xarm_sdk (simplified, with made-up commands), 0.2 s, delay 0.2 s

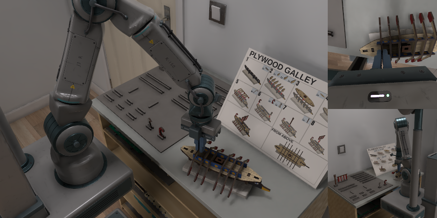R 361 -232 101, 0 -1 -100, 25 -97 1, 3. Base. Camera -158 -674 840, 50 58 -65, 73 -68 -5
arm.set_servo_cartesian([361.4, -232.4, 100.8, 179.5, -0.1, 14.3])
arm.set_gripper_position(24)
base.move(0.0, 0.0, 0.0)

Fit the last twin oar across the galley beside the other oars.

arm.set_servo_cartesian([360.9, -231.3, 91.9, 179.5, -0.1, 14.3])
arm.set_gripper_position(1)
base.move(0.1, 0.0, 0.0)
